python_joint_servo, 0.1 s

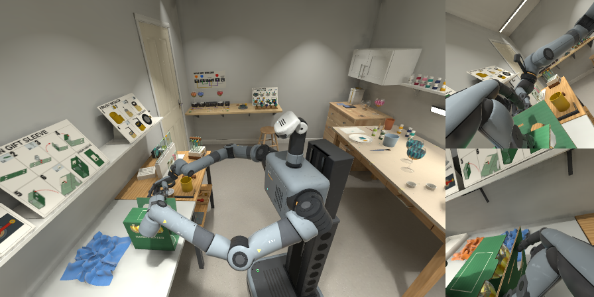R joints 41 65 -40 98 68 -35 80, 713 -207 215, 21 79 -57, 94 -33 -10, 51, tips 16 1 124, 28 93 125, 6 44 75, -13 40 67. L joints 61 13 -18 64 93 -69 -54, 664 -110 248, 2 -59 -81, -4 81 -59, 30, tips 17 -13 124, 26 -77 125, 6 -43 75, -13 -40 67. Torso joints 634. Base. Camera 445 624 924, -12 -87 -48, -98 17 -6
right.servo_j([0.719, 1.131, -0.693, 1.712, 1.193, -0.604, 1.389])
right.gripper.move(0.051)
right.move_thumb(0.016, 0.001, 0.124)
right.move_index(0.028, 0.093, 0.125)
right.move_middle(0.006, 0.044, 0.075)
right.move_ring(-0.013, 0.040, 0.067)
left.servo_j([1.069, 0.221, -0.322, 1.109, 1.621, -1.208, -0.935])
left.gripper.move(0.030)
left.move_thumb(0.017, -0.013, 0.124)
left.move_index(0.026, -0.077, 0.125)
left.move_middle(0.006, -0.043, 0.075)
left.move_ring(-0.013, -0.040, 0.067)
torso.move(0.634)
base.move(0.000, 0.000, 0.000)

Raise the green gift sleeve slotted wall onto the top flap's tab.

right.servo_j([0.748, 1.090, -0.704, 1.705, 1.136, -0.631, 1.439])
right.gripper.move(0.052)
right.move_thumb(0.018, 0.000, 0.124)
right.move_middle(0.006, 0.044, 0.074)
left.servo_j([1.069, 0.220, -0.322, 1.108, 1.622, -1.207, -0.937])
left.gripper.move(0.031)
left.move_thumb(0.017, -0.012, 0.123)
